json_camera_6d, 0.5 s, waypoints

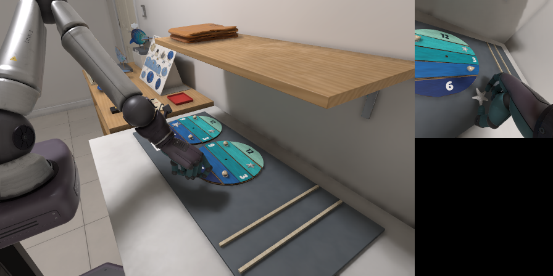R -45 113 671, 5 86 52, 97 9 -24, 23, tips 16 21 107, 17 72 108, 7 45 63, -10 43 56, -22 42 51. Base. Camera 492, -4 -86 -52
{"arm": {"position": [-0.045, 0.113, 0.671], "rotation": [0.248, -0.510, 0.824, 0.968, 0.089, -0.236], "gripper": 0.023, "thumb": [0.016, 0.021, 0.107], "index": [0.017, 0.072, 0.108], "middle": [0.007, 0.045, 0.063], "ring": [-0.010, 0.043, 0.056], "little": [-0.022, 0.042, 0.051]}, "base": [0.000, 0.000, 0.000]}

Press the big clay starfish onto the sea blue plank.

{"arm": {"position": [-0.067, 0.078, 0.732], "rotation": [0.494, -0.469, 0.732, 0.868, 0.219, -0.445], "gripper": 0.008, "thumb": [0.017, 0.030, 0.104], "index": [0.018, 0.063, 0.104], "middle": [0.007, 0.045, 0.062], "ring": [-0.010, 0.043, 0.056], "little": [-0.021, 0.042, 0.051]}, "base": [0.000, 0.000, 0.000]}
